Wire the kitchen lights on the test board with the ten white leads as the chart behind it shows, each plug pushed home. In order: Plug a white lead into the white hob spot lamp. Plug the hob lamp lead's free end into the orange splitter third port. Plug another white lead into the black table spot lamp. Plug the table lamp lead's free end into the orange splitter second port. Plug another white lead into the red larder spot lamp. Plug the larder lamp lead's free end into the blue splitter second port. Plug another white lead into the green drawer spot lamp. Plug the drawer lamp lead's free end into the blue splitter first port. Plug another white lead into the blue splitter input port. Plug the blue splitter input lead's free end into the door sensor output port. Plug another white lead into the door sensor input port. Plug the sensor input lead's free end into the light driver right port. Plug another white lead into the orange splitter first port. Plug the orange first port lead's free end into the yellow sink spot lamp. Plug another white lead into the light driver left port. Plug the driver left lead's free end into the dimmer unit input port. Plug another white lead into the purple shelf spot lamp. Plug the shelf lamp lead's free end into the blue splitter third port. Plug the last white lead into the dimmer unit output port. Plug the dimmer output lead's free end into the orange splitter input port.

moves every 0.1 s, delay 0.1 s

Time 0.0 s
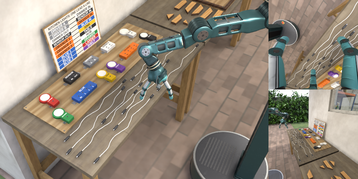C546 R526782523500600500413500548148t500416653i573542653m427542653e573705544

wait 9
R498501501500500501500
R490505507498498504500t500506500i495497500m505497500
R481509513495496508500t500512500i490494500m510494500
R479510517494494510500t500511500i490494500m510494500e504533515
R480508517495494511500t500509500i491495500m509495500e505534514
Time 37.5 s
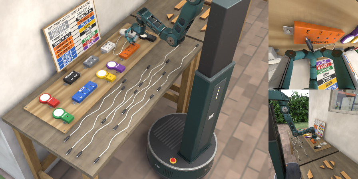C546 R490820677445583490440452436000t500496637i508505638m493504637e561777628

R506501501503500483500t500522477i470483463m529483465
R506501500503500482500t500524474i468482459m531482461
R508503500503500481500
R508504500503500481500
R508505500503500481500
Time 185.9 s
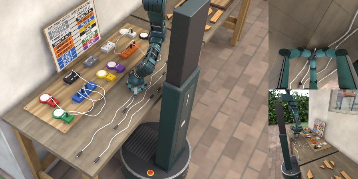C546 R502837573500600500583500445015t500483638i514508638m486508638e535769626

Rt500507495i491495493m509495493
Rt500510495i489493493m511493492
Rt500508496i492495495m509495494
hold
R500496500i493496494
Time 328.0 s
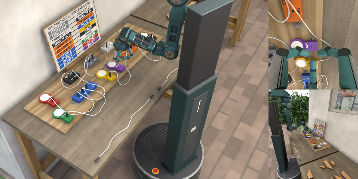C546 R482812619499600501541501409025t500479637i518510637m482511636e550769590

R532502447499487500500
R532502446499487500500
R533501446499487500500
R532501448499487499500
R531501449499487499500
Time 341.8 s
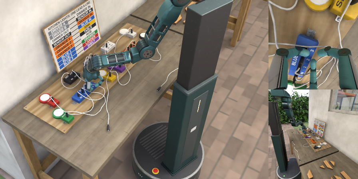C546 R438828574500600500574500433025t500479637i518510637m482510637e514760579

R511501513
R513500515
R512500514
R509499511
R505493505
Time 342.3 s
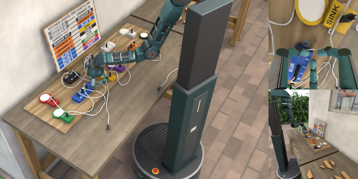C546 R445828582500600500574500433025t500479637i518510637m482510637e522764583

R500485500
R499477494
R499472490
R500475489
R500482491
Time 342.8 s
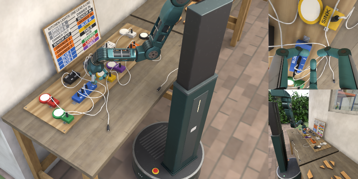C546 R445817579500600500574500433025t500479637i518510637m482510637e522764582

R499491495
R499497499
hold
hold
R500500499
B496500507
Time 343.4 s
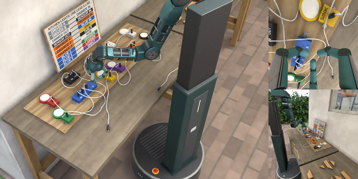C546 R444814578500600500574500433025t500479637i518510637m482510637e521763582

B489500520
R501500498500499500500 B482499536
B475499549
B469498559
B465498566
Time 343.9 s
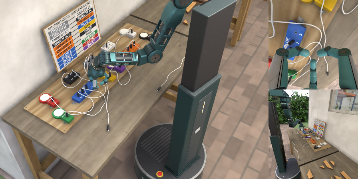C546 R449815561500600499580499441025t500479637i518510637m482510637e525763572

R501499499 B464498570
B463498571
B464497571
B466498566
B471498555
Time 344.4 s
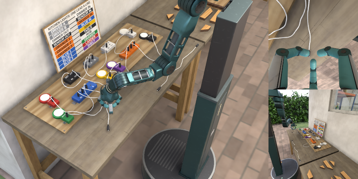C546 R471814516500600500593500464025t500479637i518510637m482510637e541763548

B476499545
B483499533
R498501503 B490499520
B498500506
B510499493
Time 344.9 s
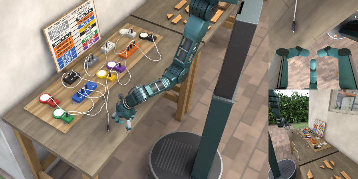C546 R489814494500600500598500479025t500479637i518510637m482510637e553763536

R498500501 B524499484
B537499478
R495501503 B547499473
B555498466
R498501502 B561498462
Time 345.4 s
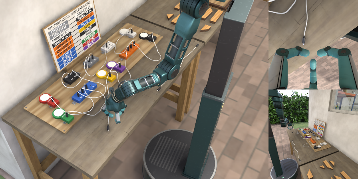C546 R472814508500600500596500472025t500479637i518510637m482510637e539763545

B562498462
B560498463
B554498465
B546498470
B536499477
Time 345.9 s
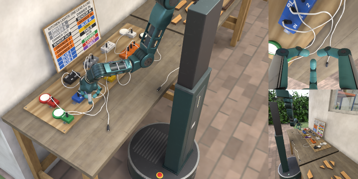C546 R437815541501600499591499459025t500479637i518510637m482510637e510763568

B524499487
B510500495
R503498497
hold
R502499498
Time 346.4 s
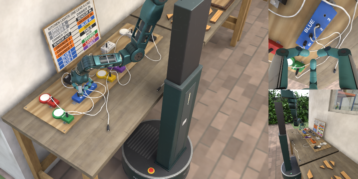C546 R427815553501600499589499455025t500479637i518510637m482510637e500763576

hold
hold
hold
hold
hold
